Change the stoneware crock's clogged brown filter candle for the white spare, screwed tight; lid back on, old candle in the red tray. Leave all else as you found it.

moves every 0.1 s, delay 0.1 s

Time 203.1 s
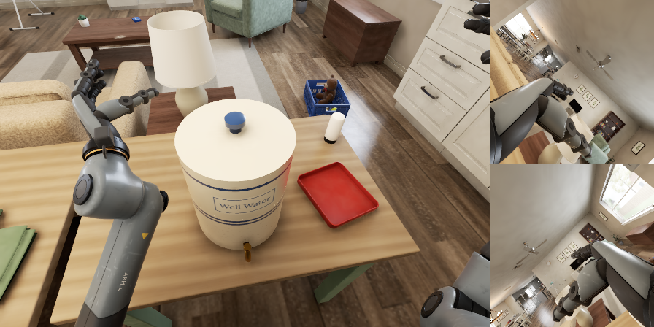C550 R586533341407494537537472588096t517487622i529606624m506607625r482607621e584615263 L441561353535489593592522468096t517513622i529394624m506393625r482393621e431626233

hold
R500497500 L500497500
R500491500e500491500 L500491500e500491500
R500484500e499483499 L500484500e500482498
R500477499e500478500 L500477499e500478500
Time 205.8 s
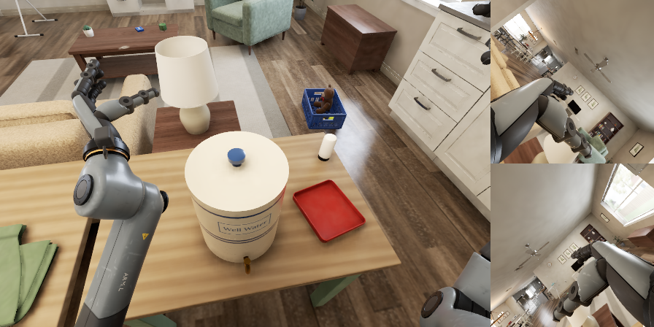C550 R586534341407494537537472588096t517487622i529606623m506607625r487540570e584615263 L441561353535489593592522468096t517513622i529394623m506393625r482393621e431626233

R500500499497499502500t500506502i499494501m500493500 L501500500501501502500t500494502i499506501m500507500r501507500
R499500498494496504500t500512502i499489501m500488500 L504502499502504505500t500489502i499511501m500512500r501512500
R497501495488492508500t500514502i499486501m500488500 L508504496503508511500t500485501i499514501m500512500r501512500
R496502492480489512500t500511500i499488500m500488500 L513505494505511517500t500487500i499512500m500512500r501512500
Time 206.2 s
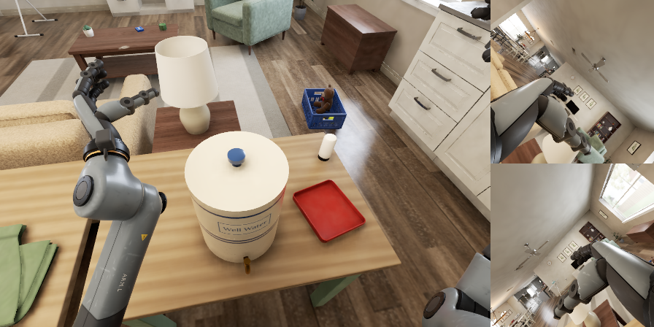C550 R586534341407493535536477591091t517493624i528599625m506600625r487540567e585614263 L442561353538489592590526466091t517507623i528401625m506400625r483400621e430626232

R493504488473487515500t500509499i499489500m500488500 L519507493507515523500t500491499i499512500m500512500r501512500e484493483
R490506485470485517500t500508499i499490500m500488500 L523508492508517527500t500495500i500504500m500511500r501511500
R486508482468486517500t500505500i500495500m500495500e512496491 L524509491508518529500t500492500i500504500m500503500e510502493
R482511480466487515500t500505500i500497500m500496500e511497489 L525509492507518530500t500498500i500501500m500501500r500501500e501501501
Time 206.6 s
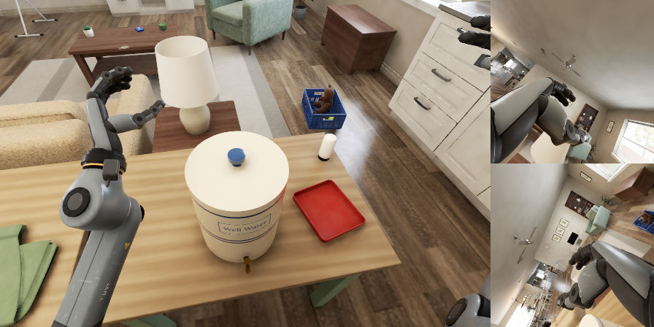C550 R583535335404482521517519597062t517507624i527584625m506585625r487540567e592612260 L451564350558497581568557454062t517494623i527415625m506415625r484415621e425624225

R476514477464490512500e513497484 L525507491508518530500t500499500i500501500m500501500r500501500e481496509
R470515474462495507500t499500500m500499500e516496479 L525508491507518530500t500489499i500507499m500506499e465492514
R467516472461501502500t500501500m500499500e520491478 L525507491506517531500t500498500i500503500m500503500e455486519
R466516473462506498500t500508500i500496500m500496500r500500499 L526506491506516532500t500492500i500505500m500502500
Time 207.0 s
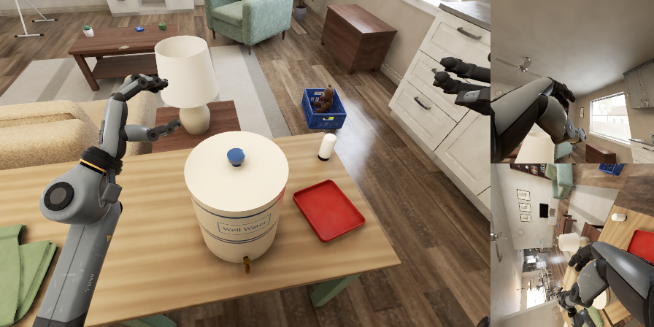C550 R572541325406474520497568573055t517511624i527582625m506582625r487540567e598611252 L462569345574520564522583449055t517489624i527417625m506417624r484418621e419622228

R468516476463510494500t500502500i500499500m500499500r500499500e534472480 L528506491505516531500t500504500i500498500m500499500
R470514479464513491500r500500501e543456482 L529506491505515531500t500503500m500499500
R471513482465516489500r500500501 L530506490504515532500i500498500
R472511484466517489500i500501500m500501500 L531505490502515533500
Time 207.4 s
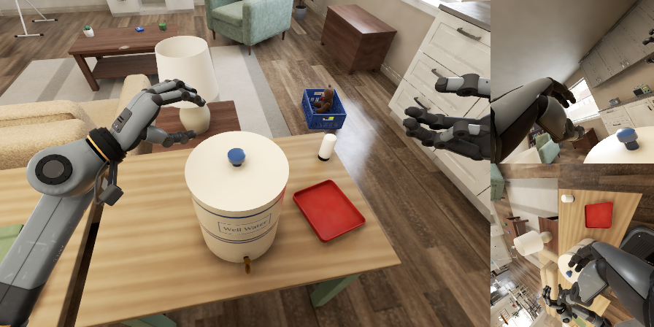C550 R558549315409498542509596525050t517514624i527580625m506580625r487540567e612599244 L475573341570551550468585457051t517486623i527419624m506419624r484418621e398611240

R474509486468518489500 L530505491500514532500e467446557
R476509488469520489500 L530505491497513531500e481446562
R480507490473519490500e512430519 L526503492495511527500e495454558
R484505493478516492500e504438516 L519500494493508519500
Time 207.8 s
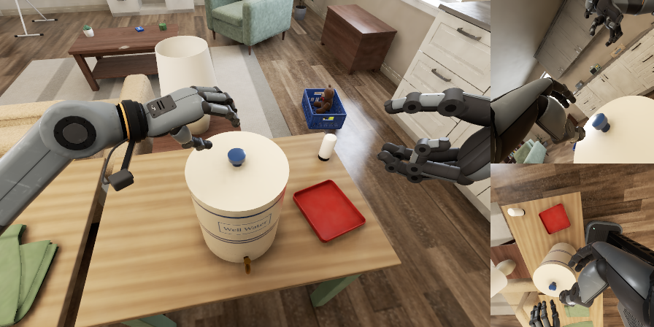C550 R547555309427537557525592471052t517512624i527581625m506581625r487540567e625570249 L488577336546581537425558469053t517488623i527418625m506418624r484418621e384589264

R485504494480515493500 L515499494492506514500
R485504494481515494500 L511499496493505511500
R485503496482515494500 L507498498494504506500
R486504497482515494500 L505499499495502503500
